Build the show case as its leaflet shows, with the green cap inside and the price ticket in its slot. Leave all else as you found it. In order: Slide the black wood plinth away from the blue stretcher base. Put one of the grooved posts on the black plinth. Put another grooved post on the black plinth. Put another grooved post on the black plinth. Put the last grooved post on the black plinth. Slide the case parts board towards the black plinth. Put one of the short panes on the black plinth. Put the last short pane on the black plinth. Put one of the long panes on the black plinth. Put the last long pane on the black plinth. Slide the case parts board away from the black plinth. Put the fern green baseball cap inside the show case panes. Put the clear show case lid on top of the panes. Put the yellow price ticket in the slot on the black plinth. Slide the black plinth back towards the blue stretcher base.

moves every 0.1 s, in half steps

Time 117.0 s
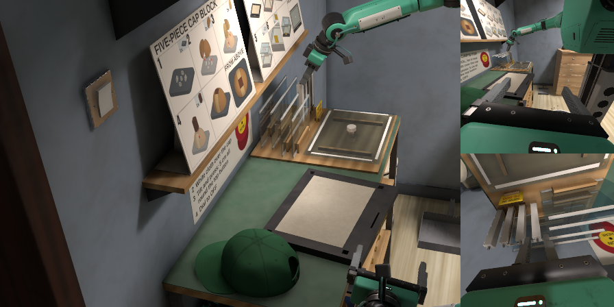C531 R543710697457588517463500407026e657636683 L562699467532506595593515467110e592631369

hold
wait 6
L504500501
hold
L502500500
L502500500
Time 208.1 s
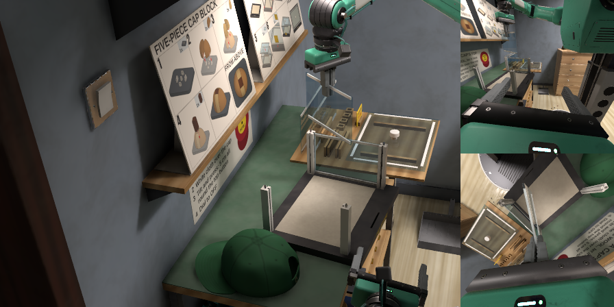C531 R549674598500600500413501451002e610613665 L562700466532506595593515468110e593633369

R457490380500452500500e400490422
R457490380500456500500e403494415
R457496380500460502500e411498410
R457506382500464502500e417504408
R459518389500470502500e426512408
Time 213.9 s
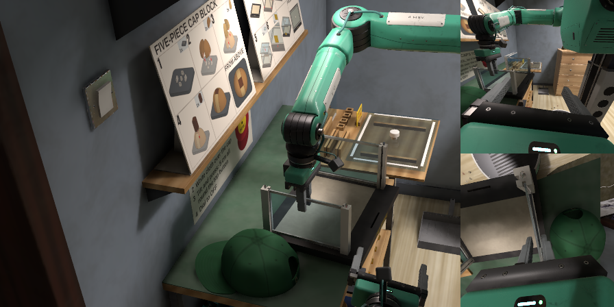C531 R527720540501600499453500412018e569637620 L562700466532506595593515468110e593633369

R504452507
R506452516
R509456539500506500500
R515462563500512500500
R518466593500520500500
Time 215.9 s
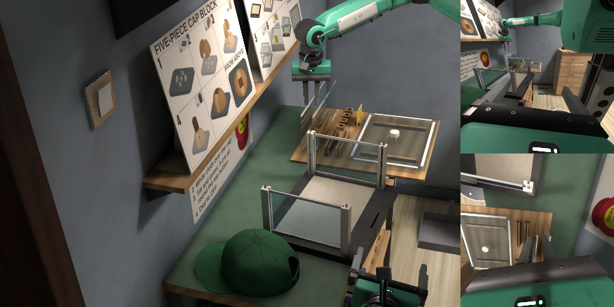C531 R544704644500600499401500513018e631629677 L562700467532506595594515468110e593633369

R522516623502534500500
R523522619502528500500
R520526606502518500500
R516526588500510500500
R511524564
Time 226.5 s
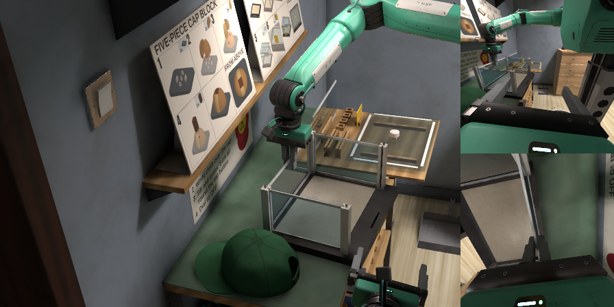C531 R522721586500600500412500547017e585633647 L562700466532506595593515468110e593633369

hold
hold
hold
hold
hold
R504480501
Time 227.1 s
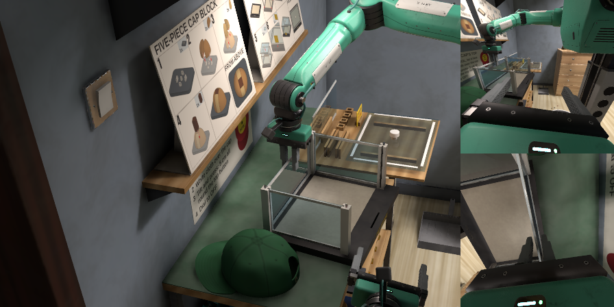C531 R522722586500600500412500547018e585633647 L562700466532506595593515468110e593633369

R504462501
R505450503
R508448510
R515450530
R525456551500498500500e537472534
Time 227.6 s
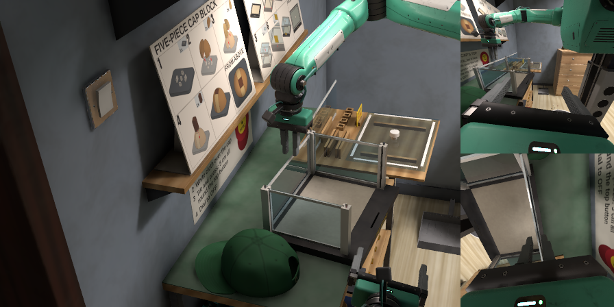C531 R524710588500600501412499547018e589627651 L562700466532505595593515468110e593633369

R534464580e554476548
R541472601500498500500e568486558
R546482614500496500500
R548492617500496500500
R546500616500496500500
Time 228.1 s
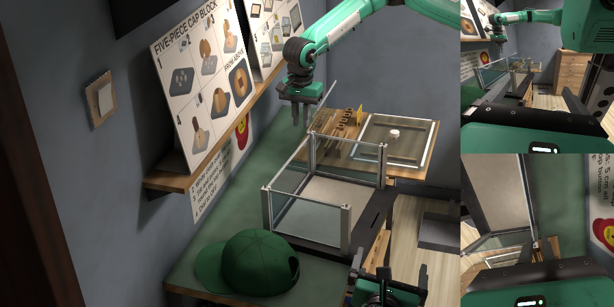C531 R534704615499600500410499544018e609624666 L562700467532506595593515468110e593633369

R546506616500496498500e578508544
R548512615500496498500e579512540
R546512614500496500500e578516535
R546514616500496500500e571512528
R546514616500496500500
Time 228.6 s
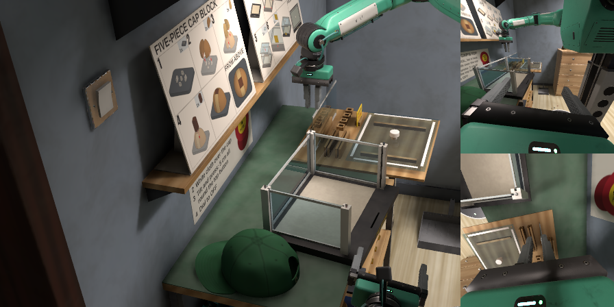C531 R545707646500600500409500541018e631627677 L562700467532506595593515468110e593633369

R546514614500496500500
R547516612
R541520601
R534520587e535506507
R524516561502498500500e522502503
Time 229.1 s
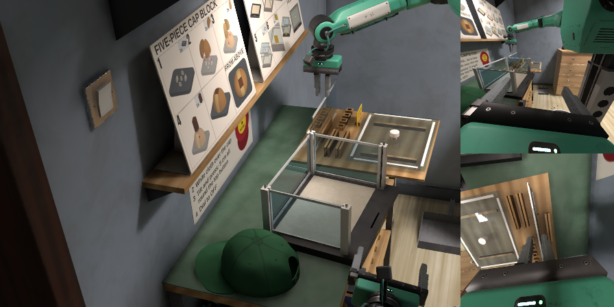C531 R555711672500600500408500539018e646632681 L562700467532506595593515468110e593633369

R517514539
R512512519
R506506510
R503502505
hold
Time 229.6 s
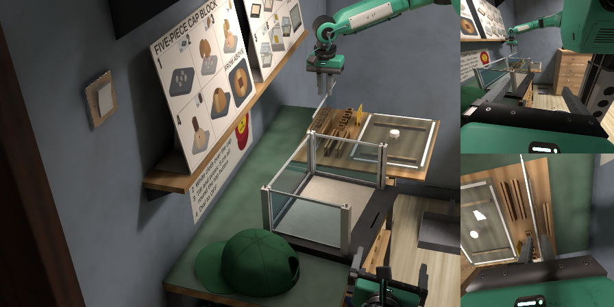C531 R558715680499600500408499538018e648633682 L562700467532506595593515468110e593633369

hold
hold
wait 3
R501498496
hold
R500498498
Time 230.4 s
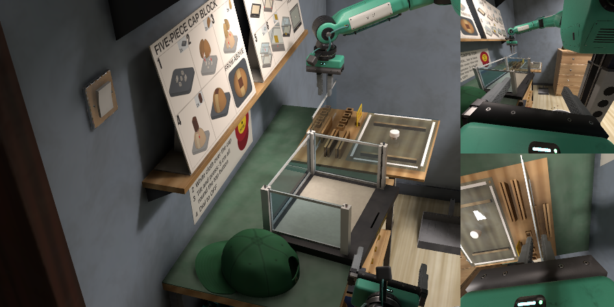C531 R558715680499600500408499538018e648633682 L562700467532506595593515468110e593633369

hold
hold
R502510500
R504522501
R504530501
R502530500
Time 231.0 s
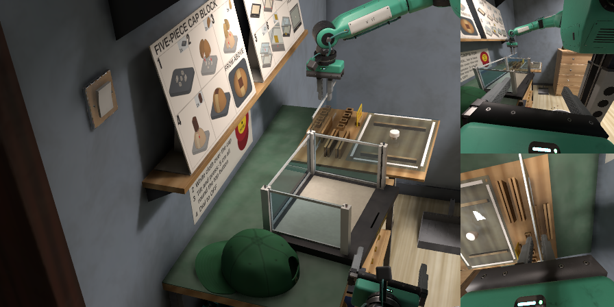C531 R558720680500600500408499538018e647634682 L562700467532506595593515468110e593633369

R500526500
R502522500
R502514500
R502508500
hold
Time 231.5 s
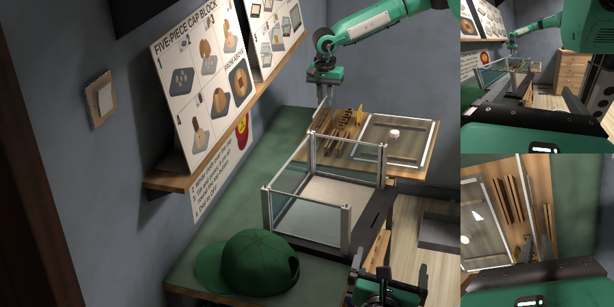C531 R558724680499600500408499538018e646636682 L562700467532506595593515468110e593633369

hold
R500498498498500500481
hold
R502498499
hold
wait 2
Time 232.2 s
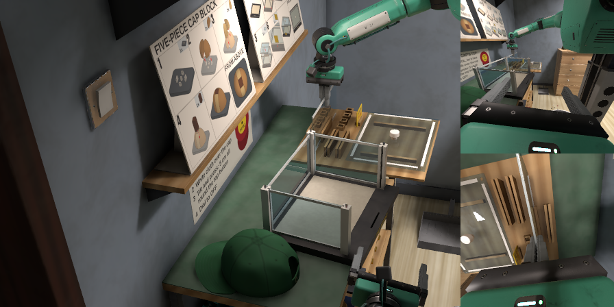C531 R558724680500600499408500539002e646636682 L562700467532506595593515468110e593633369

R502484500
R502468500
R500458498
R502458499
R503458497
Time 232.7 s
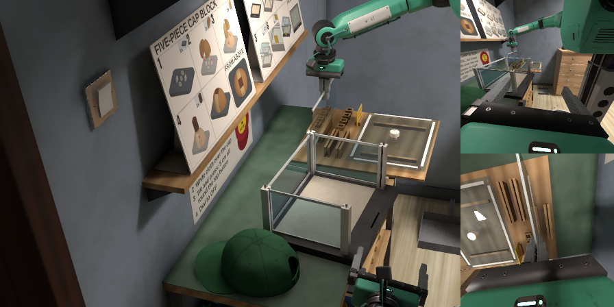C531 R558717680500600499408500538002e648634682 L562700467532506595593515468110e593633369

R506456493
R511448482e510482500
R518438467e518476500
R527424447500502500500
R535416432
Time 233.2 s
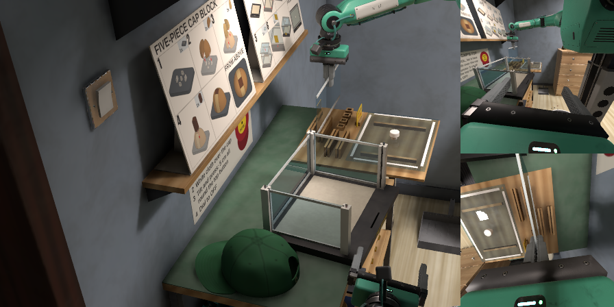C531 R562702673500600500408500539002e654629682 L562700467532506595593514468110e593633369

R536414418500502500500
R536418410
R532428403500504498500
R527440397
R520456392498502500500e475472494
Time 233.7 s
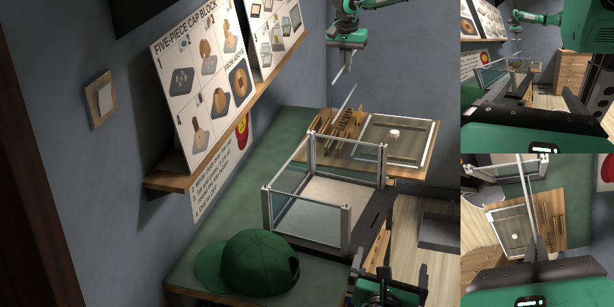C531 R570682649500600501409499541002e658625682 L562700467532506595593515468110e593633369

R516468384498502500500
R509478379498504500500
R504484373498504500500
R503488371e415460477
R501486370500502500500e408454471
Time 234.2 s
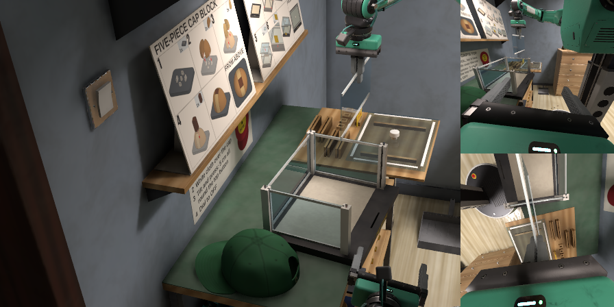C531 R573677617500600501410500544002e643617678 L562700467532506595593515468110e593633369

R501484370500504500500e402454464
R500486372e398456455
R498492372498502501500e393456441
R494498373498502501500
R491508378498502500500
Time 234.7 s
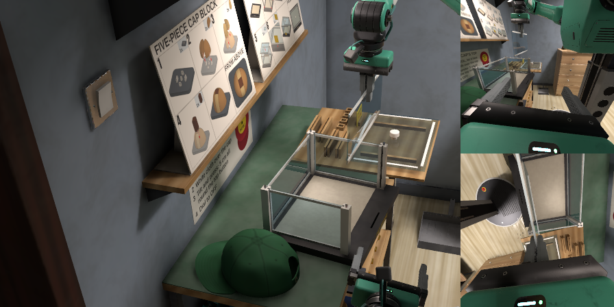C531 R572675583499600501411499546002e615605665 L562700466532506595593515468110e593633369

R488518390
R488522413e419492435
R490522438
R495522460
R496522474
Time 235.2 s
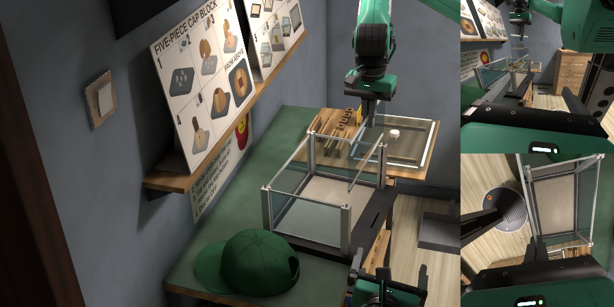C531 R569680563500600501412500547002e596603649 L562700466532506595593515468110e593633369

R497516485
R500508492
R503502497
hold
hold
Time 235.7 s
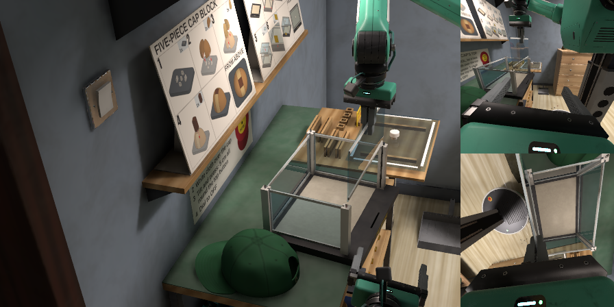C531 R569683560500600500412500547002e593604647 L562700466532506595593515468110e593633369

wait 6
R503498503
hold
hold
hold
R503500503
R503504505
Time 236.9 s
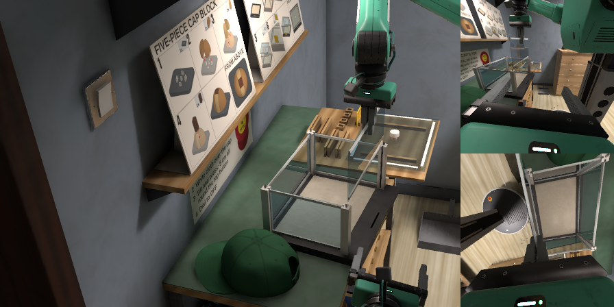C531 R569683560500600500412500547002e593604647 L562700466532506595593515468110e593633369

R504508507500502500500
R503508505
R503508503
R503508503
R503508503
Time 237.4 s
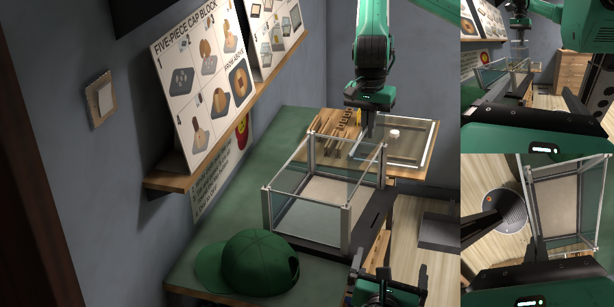C531 R569686561500600500412500547002e593606648 L562700466532506595593515468110e593633369

R502508500
R502510500
R502510500
R502508500
hold
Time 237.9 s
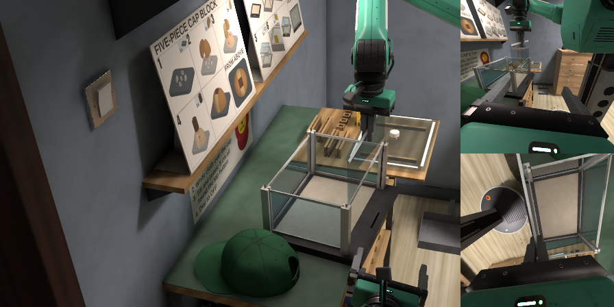C531 R569689561501600501412500547003e592607647 L562700466532506595593515468110e593633369

hold
hold
R504488501
R504478501495500503500
R502476500495500503500
R500482500493500502500
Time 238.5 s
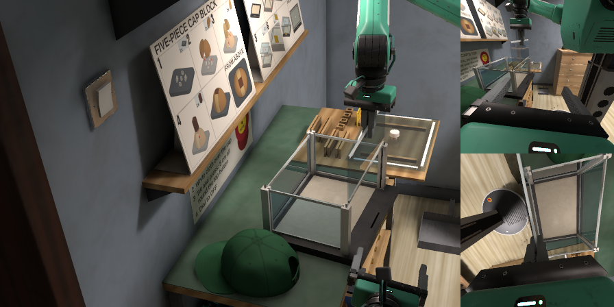C531 R569685561499600499412500547002e594606649 L562700466532506595593515468110e593633369

R500490500493500502500
R502496500495500503500
R502498500
hold
hold
hold
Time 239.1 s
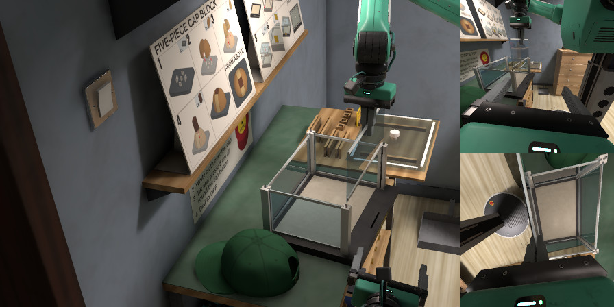C531 R568684561498600495412500547002e595607651 L562700466532506595593515468110e593633369

hold
R504500501
R502504500498500501500e502500500
R502508500
R504508501
R504508501
